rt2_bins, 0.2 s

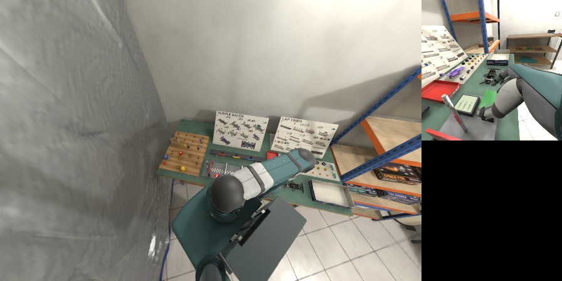R -19 -415 85, 35 -63 -69, -85 -53 5, 43, tips 16 7 124, 15 87 125, 6 44 74. Base. Camera -4 125 1053, 45 -38 -81, -65 -76 0

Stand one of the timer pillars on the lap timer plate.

0 128 128 128 128 128 128 124 127 124 129 130 133 129 127 129 138 128 128 128
